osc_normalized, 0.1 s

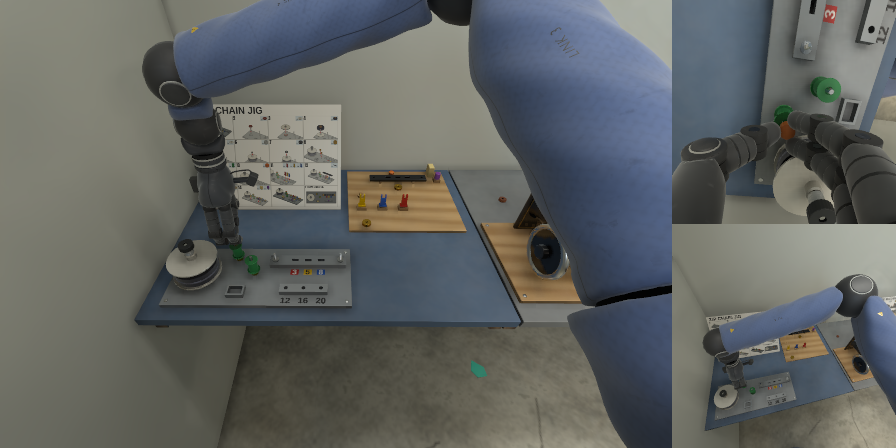R 663 190 99, -5 0 -100, -100 1 5, 5, tips 0 -15 176, 15 13 178, -15 13 178. Base. Head -5 43. Camera 139 -9 596, 73 -7 -68, -9 -100 0

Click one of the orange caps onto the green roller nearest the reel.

[-0.004, 0.001, -0.002, 0.000, 0.000, 0.000, 1.00, 0.000, 0.000, 0.000, 0.000, 0.000, 0.000, 0.000, 0.000, 0.000, 0.000, 0.000, 0.000, 0.000, 0.000]
